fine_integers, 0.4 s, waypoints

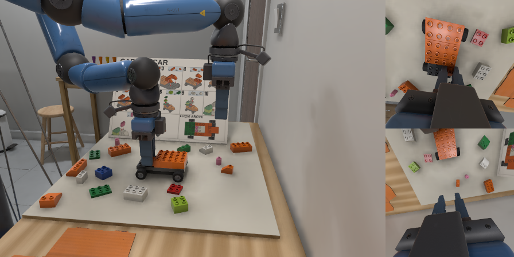R 685 23 196, 0 0 -100, -9 100 0, 26. L 503 -5 61, 0 0 -100, 9 -100 0, 15. Base. Camera 743 -614 396, -18 92 -36, 98 20 1
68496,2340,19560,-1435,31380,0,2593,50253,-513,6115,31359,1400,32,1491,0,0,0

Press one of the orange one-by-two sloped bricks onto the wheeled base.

68502,2358,19550,-1448,31367,-32,2593,50301,-488,5433,31379,1401,-64,21,0,-30,-2
